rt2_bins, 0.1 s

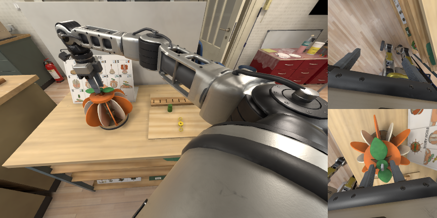R 603 -176 222, 0 0 -100, 74 -68 0, 40. L 280 249 302, 0 0 -100, 0 -100 0, 110. Base. Head -48 45. Camera 95 -60 507, 47 -52 -71, -74 -67 0

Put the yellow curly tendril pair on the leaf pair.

0 120 123 135 128 128 130 163 128 128 128 128 128 128 0 128 128 128 128 128
